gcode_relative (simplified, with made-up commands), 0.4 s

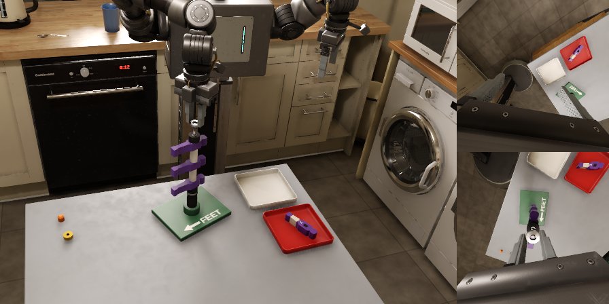R 549 -158 354, 0 0 -100, 69 72 0, 26. L 400 279 428, 0 0 -100, 78 -63 0, 110. Camera 1638 -355 1050, -78 22 -58, 22 97 7

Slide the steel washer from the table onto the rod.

T1 G91 G1 X-0.3 Y0.2 Z-29.4 A0.0 B0.0 C0.0 S0.2
